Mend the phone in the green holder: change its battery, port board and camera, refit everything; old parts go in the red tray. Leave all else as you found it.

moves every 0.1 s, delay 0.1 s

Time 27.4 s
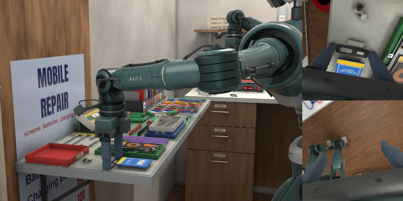C510 R589537660499600500550500587110e658509671 L475582481500600500526500596070e534518435

L500483500
L503482504500500500482
L510481513
L518482524
L525487534
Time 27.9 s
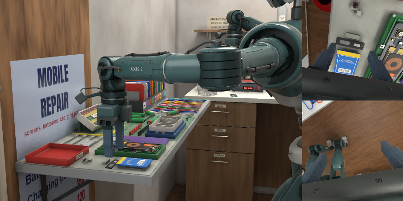C510 R589537660500600500550500587110e658509671 L477574483500600500526500596061e534517435

L529495538
L529502537
L524507531
L516510521
L509510511
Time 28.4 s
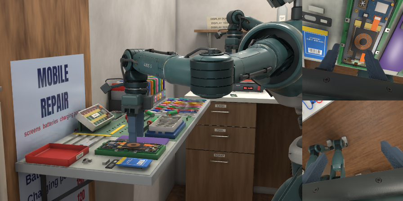C510 R589537660499600500550500587110e658509671 L491572501500600499526501596052e530521438

L503506505
hold
hold
L500500499
L500502499
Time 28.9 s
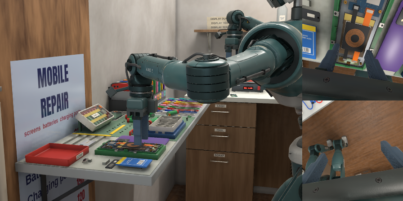C510 R589537660499600500550500587110e658509671 L493575504500600499526501596052e529523439

L500506499
L500509500
L500508500
L500506500
hold
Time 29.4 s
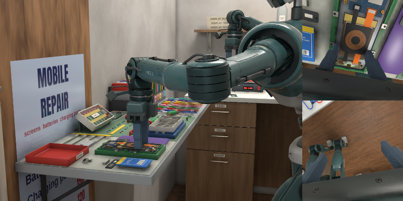C510 R589537660499600500550500587110e658509671 L493578504500600499526501596052e529524439

hold
hold
L500502500500500500482
hold
hold
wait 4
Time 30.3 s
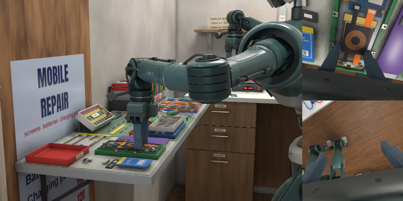C510 R589537660499600500550500587110e658509671 L493578504500600500526500596045e530524439

hold
L500502500500500501500
L500501499501500505500
L500499500502500507500
L500496500
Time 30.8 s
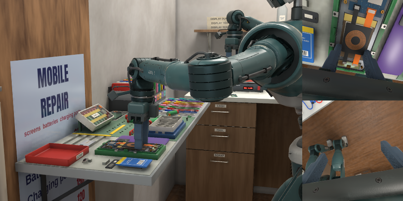C510 R589537660499600500550500587110e658509671 L493577504495600501526501596045e530523438

L500494500500500500500
L500491500499500495500
L500491500498500493500
hold
hold
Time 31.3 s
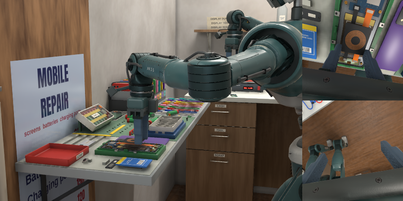C510 R589537660499600500550500587110e658509671 L493574504500600500527500596045e530523439

hold
L493495503
L483491506
L469490511
L457492515
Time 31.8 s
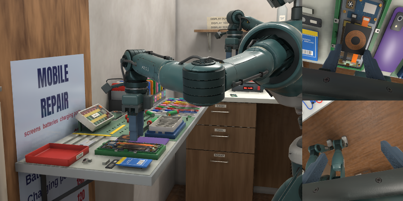C510 R589537660499600500550500587110e658509671 L488571506500600499527501596045e527525441

L451496517
L449498518
L449500518499501501500
L449503518
L449506517
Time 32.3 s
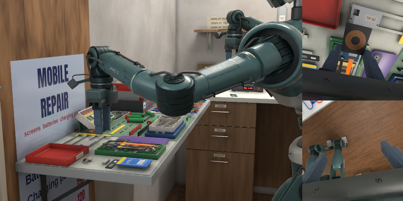C510 R589537660499600500550500587110e658509671 L462570515500600499527500596045e514534462

L450509516
L460512513500500502500
L472516509
L485520504
L495520501
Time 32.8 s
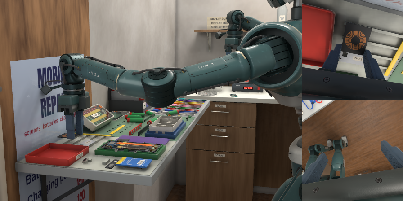C510 R589537660499600500550500587110e658509671 L441576521500600500527500596045e505533483

L499515499
L500508499
L500504500
Le500497498
hold
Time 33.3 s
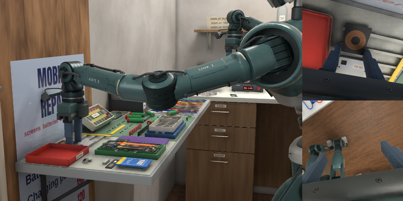C510 R589537660499600500550500587110e658509671 L440581521498600500527500596045e506535484

hold
L500501500500500500500
hold
hold
hold
L500500500500500500510
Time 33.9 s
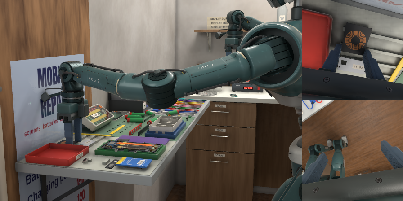C510 R589537660499600500550500587110e658509671 L441581521499600500527500596045e505534484

L500500500500500500506
hold
hold
hold
L500492500499500500500
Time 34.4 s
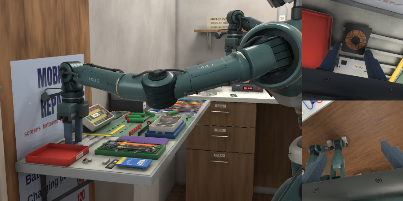C510 R589537660499600500550500587110e658509671 L441581521499600500527500596050e505534484

L501483500499501500462
L509478497500501501500
L521481492501500502500
L533487486501499503500
L541491483502499504500
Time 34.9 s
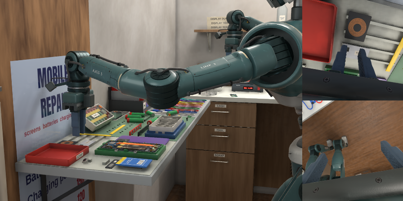C510 R589537660499600500550500587110e658509671 L447572519496600500528501596019e507533478

L545494482502500505500
L546496481502500505500
L546498482502500505500
L546500482502499504500e531477453
L547501482502499504500
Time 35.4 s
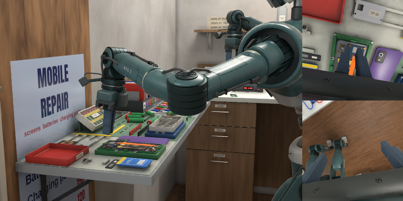C510 R589537660500600500550500587110e658509671 L471570510486599503527501596012e520532452

L547502481502500505500
L543505482502500505500
L539507484502500504500
L529508489502500503500
L519508493501500503500
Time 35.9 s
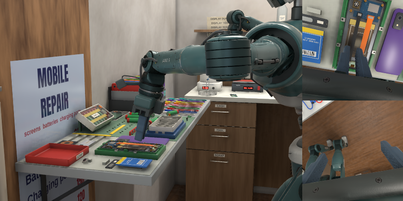C510 R589537660499600500550500587110e658509671 L494572501477597506527501596012e538512433

L509506497501500502500
L503503499
hold
hold
L500505500
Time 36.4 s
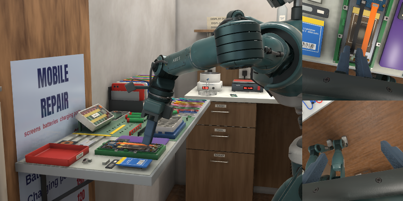C510 R589537660499600500550500587110e658509671 L497575500475597507526500596012e542506430

L500510500
L499510500
L500506500
L500503500
hold
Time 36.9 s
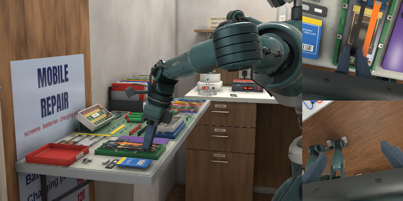C510 R589537660499600500550500587110e658509671 L497578500475596507527500596012e541507431

hold
L500502500500500500487
hold
hold
hold
L500500500
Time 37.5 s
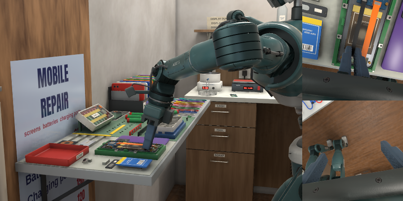C510 R589537660499600500550500587110e658509671 L497578500474596507527500596007e542507431

L500496500
L500492500
L500489500
L501492500
L500496500
hold
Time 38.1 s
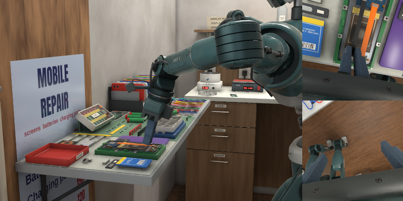C510 R589537660499600500550500587110e658509671 L497574500475596507527500596007e542506430

hold
hold
L500496500
L500492502
L503488511
L506486522
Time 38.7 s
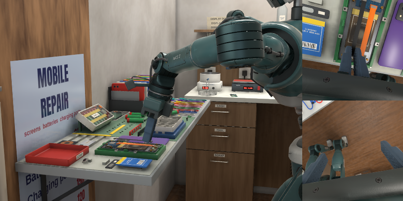C510 R589537660499600500550500587110e658509671 L497572500474596507527500596007e543505430

L509489533
L511496540
L512503542
L512507541e467544539
L510512532
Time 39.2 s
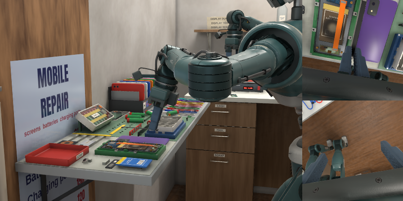C510 R589537660500600500550500587110e658509671 L502569517474596506527501596007e528525441

L506515521
L503516509
L501516503
L500516500
L500515500
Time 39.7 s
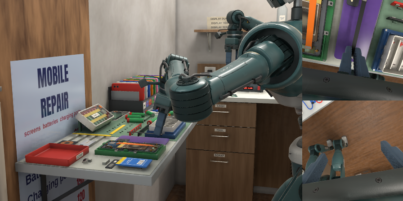C510 R589537660499600500550500587110e658510671 L504576527474596506527501596007e522536450

L500510500
L500506500
L500503500
hold
hold
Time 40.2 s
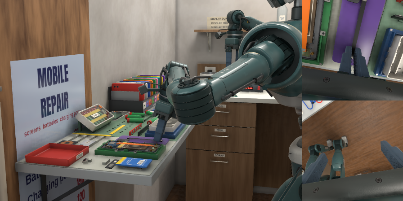C510 R589537660499600500550500587110e658509671 L504580527474596507527501596007e523537450

L500500500
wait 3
L500500500500500500510
L500500500500500500506
hold
hold
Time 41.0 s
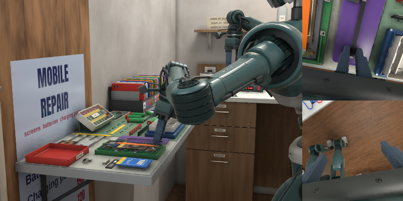C510 R589537660499600500550500587110e658510671 L504580527474596507527501596013e523537450

L500497500
L500490500
L499484496500500500504
L497482488
L494484479
L491489469
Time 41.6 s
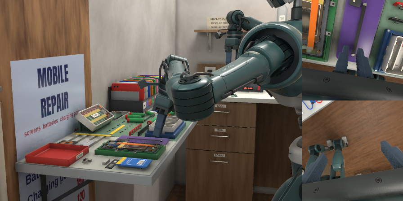C510 R589537660499600500550500587110e658510671 L504575525474596507527501596017e523534448

L490496464
L490501465
L491505471
L494507481
L497507490
